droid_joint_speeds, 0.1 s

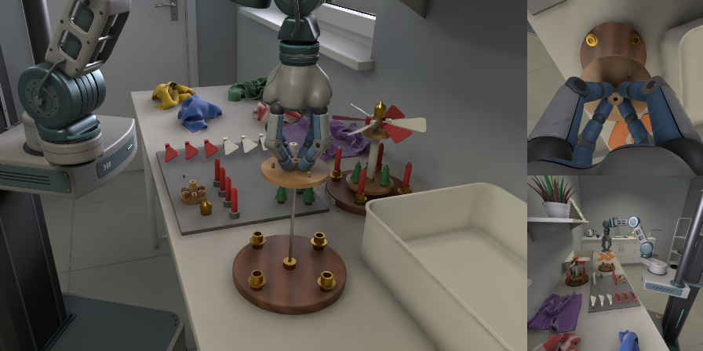R joints 47 -41 25 77 0 76 29, 611 -165 246, 3 0 -100, 83 -56 2, 16, tips 0 -17 158, 17 0 157, 0 18 158, -18 0 157. Torso joints 582. Base. Camera 683 -854 563, -16 88 -45, 98 19 3

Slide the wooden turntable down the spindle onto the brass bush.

[0.07, -0.16, -0.11, 0.23, 0.28, -0.25, -0.17, 0.99, 0.000, 0.000, 0.000, 0.000, 0.000, 0.000, 0.000, 0.000, 0.000, 0.000, 0.000, 0.000, 0.000, 0.000, 0.000, 0.00]
